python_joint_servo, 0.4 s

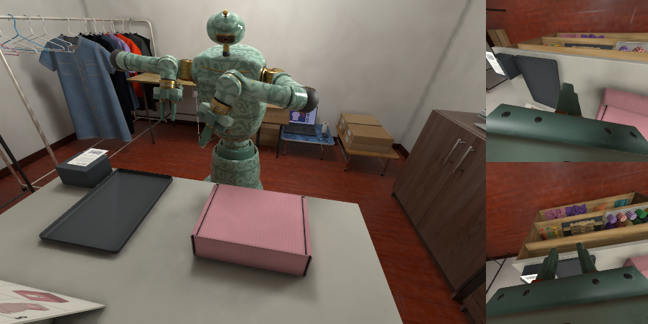R joints 122 45 -91 135 116 -103 109, 465 -140 902, 33 8 -94, -23 97 0, 36. L joints 107 40 -77 96 115 -89 79, 629 126 916, 29 -37 -89, 11 93 -35, 0. Torso joints 158. Base. Camera 1207 474 1266, -80 -28 -54, -35 94 4
right.servo_j([2.134, 0.794, -1.584, 2.351, 2.028, -1.791, 1.895])
right.gripper.move(0.036)
left.servo_j([1.871, 0.694, -1.341, 1.674, 2.008, -1.560, 1.386])
left.gripper.move(0.000)
torso.move(0.158)
base.move(0.000, 0.000, 0.000)

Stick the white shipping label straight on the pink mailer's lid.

right.servo_j([2.142, 0.920, -1.699, 2.280, 1.703, -1.520, 1.282])
left.servo_j([1.873, 0.694, -1.341, 1.674, 2.009, -1.562, 1.388])
